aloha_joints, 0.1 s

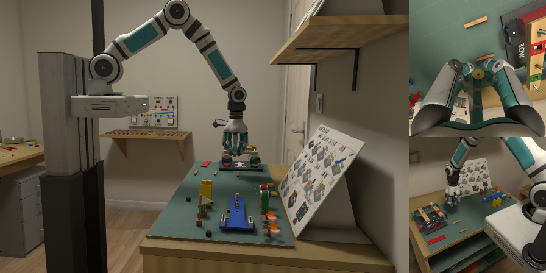R joints -14 45 101 1 34 -4, 579 133 979, -1 0 -100, 95 31 -1, 19, tips 0 -17 146, 18 -5 147, 11 15 147, -11 14 146, -15 -5 147. Torso joints 861. Base. Camera 600 -1149 1245, -12 98 -15, 99 12 1
[-0.247, 0.794, 1.763, 0.009, 0.588, -0.073, 0.12, 0.000, -0.017, 0.146, 0.018, -0.005, 0.147, 0.011, 0.015, 0.147, -0.011, 0.014, 0.146, -0.015, -0.005, 0.147, 0.861, 0.000, 0.000, 0.000]

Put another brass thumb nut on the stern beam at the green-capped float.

[-0.270, 0.795, 1.717, 0.003, 0.637, -0.412, 0.03, 0.000, -0.006, 0.141, 0.002, -0.001, 0.138, 0.001, 0.002, 0.138, -0.001, 0.001, 0.138, 0.000, 0.000, 0.138, 0.861, 0.000, 0.000, 0.000]
